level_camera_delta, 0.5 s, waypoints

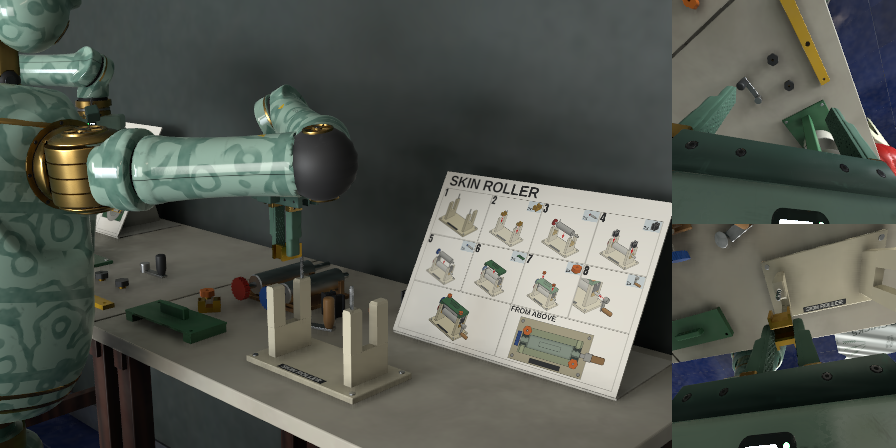R -84 361 1372, -1 100 0, 71 1 -71, 23. L -478 313 1767, 1 100 -1, -100 1 1, 110. Base. Camera 547, 0 23 97, 100 1 0

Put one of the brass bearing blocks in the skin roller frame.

R500549500501501498490 L500500500 B500500500
